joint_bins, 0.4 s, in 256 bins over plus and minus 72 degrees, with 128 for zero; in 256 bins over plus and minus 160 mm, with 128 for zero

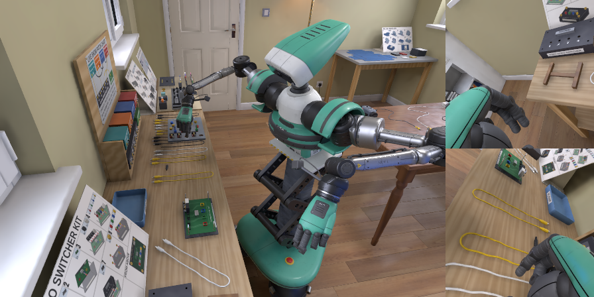R joints 80 110 -84 111 127 -53 -67, 374 -437 98, 2 0 -100, 62 78 1, 16, tips 15 25 124, 15 69 125, 6 43 74, -10 40 66, -21 39 60. L joints 68 112 -54 131 72 -61 54, 420 430 203, 1 0 -100, -92 -39 -1, 22, tips 15 -28 124, 24 -65 125, 7 -65 125, -10 -40 66, -21 -39 59. Torso joints 189. Base. Camera 855 728 805, -43 -72 -54, -86 51 1

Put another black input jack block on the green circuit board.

130 131 122 106 140 100 84 44 128 128 128 128 128 128 128 128 128 128 128 128 128 128 128 128 128 128 128 128 128 128 58 128 128 128 128 128 128 128 128 128 128 128 128 128 128 128 128 128 128 128
